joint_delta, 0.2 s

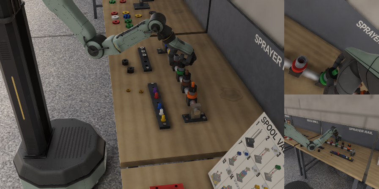R joints 21 33 92 12 -89 -15, 722 -184 909, 0 0 -100, 100 -4 0, 17, tips 22 32 129, 23 80 131, 8 54 76, -13 52 67. Torso joints 580. Base. Camera 502 -1509 1685, 2 82 -58, 100 -3 -1

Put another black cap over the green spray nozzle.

R500500497500501500485t500503499i501496498m500500500r500500500 B500500500
